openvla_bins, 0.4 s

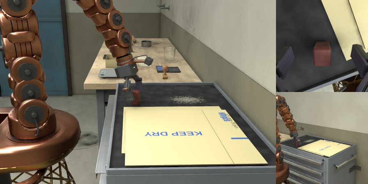R -5 16 1089, 30 93 21, -35 32 -88, 96. Camera 419, 0 -94 -34

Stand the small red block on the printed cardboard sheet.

128 128 128 128 128 128 145
